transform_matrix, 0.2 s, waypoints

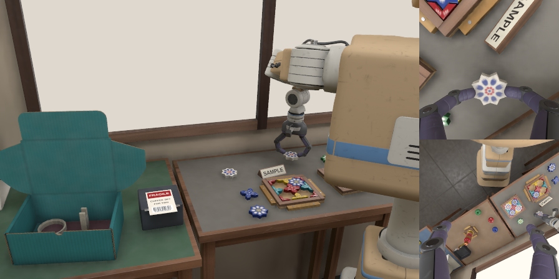R 343 -53 512, 0 0 -100, 0 100 0, 126, tips 0 -74 146, 0 74 147. L 469 367 36, 0 0 -100, 6 100 0, 43, tips 0 32 131, 0 -28 131. Base. Camera -889 173 732, 84 33 -43, 37 -93 1
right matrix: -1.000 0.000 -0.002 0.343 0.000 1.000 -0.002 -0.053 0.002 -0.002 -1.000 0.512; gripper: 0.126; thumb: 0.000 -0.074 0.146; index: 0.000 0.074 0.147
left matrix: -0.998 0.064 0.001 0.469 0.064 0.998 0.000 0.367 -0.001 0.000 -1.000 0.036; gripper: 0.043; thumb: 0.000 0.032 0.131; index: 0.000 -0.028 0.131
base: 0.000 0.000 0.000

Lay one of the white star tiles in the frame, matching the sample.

right matrix: -1.000 0.000 -0.001 0.343 0.000 1.000 -0.001 -0.053 0.001 -0.001 -1.000 0.511
left matrix: -0.998 0.059 -0.003 0.446 0.059 0.998 -0.001 0.358 0.003 -0.001 -1.000 0.049; gripper: 0.029; thumb: 0.000 0.027 0.129; index: 0.000 -0.020 0.128
